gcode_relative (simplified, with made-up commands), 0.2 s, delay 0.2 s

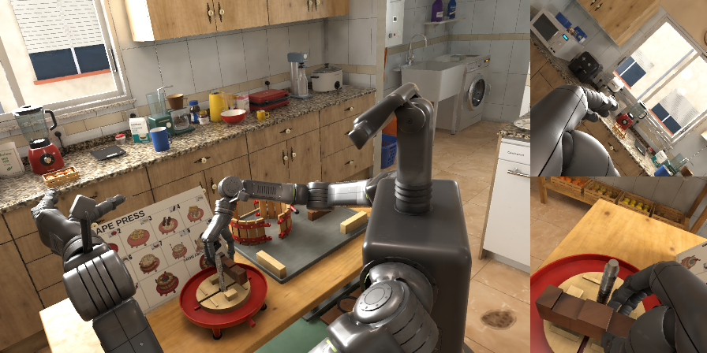R 511 -95 958, -33 18 -93, 51 86 -1, 20, tips 15 29 124, 24 64 125, 7 64 125, -10 42 56, -22 41 51. L 543 262 1353, 36 -93 2, -92 -36 -16, 96, tips 15 12 123, 21 -106 124, 4 -106 125, -13 -107 122, -28 -104 102. Base. Camera 13 671 1622, 37 -83 -41, -93 -36 -10

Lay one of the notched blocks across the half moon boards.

T1 G91 G1 X0.2 Y2.7 Z-10.7 A0.8 B0.0 C-1.4 S5.3
